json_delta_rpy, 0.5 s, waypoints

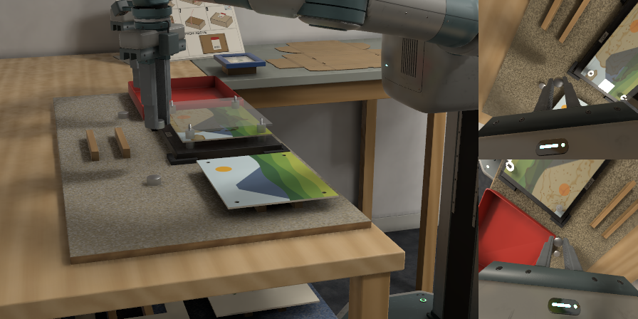R 676 -161 110, -1 0 -100, 87 50 -1, 24. L 699 173 108, 0 0 -100, -73 -68 0, 24. Base. Camera 882 1459 452, -24 -92 -31, -97 26 -1

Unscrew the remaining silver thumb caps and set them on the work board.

{"right": {"position": {"x": 46.3, "y": -15.2, "z": -69.3}, "rotation": {"roll": -0.2, "pitch": -0.3, "yaw": -29.4}, "grip": 0.14}, "left": {"position": {"x": 22.0, "y": 20.5, "z": -66.1}, "rotation": {"roll": 0.2, "pitch": 0.1, "yaw": -42.4}, "grip": 0.14}, "base": {"forward": 0.0, "left": 0.1, "turn_left": 0.0}}
